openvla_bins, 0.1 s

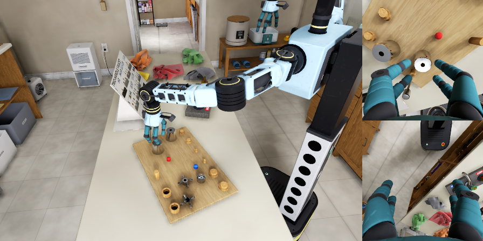R 465 -506 1294, 4 80 60, -70 45 -55, 112, tips 19 -66 131, 19 66 131, -19 66 131, -19 -66 131. L -106 68 1028, 4 80 60, -32 58 -75, 44, tips 18 30 131, 19 -30 131, -19 -30 131, -19 30 131. Base. Camera 767, -4 -80 -61

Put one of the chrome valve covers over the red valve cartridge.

128 128 128 128 128 128 255 128 128 128 128 128 128 128 128 128 128 128 128 128 136 134 128 128 128 101 128 128 128 128 128 128 128 128 128 128 128 128 128 128 128
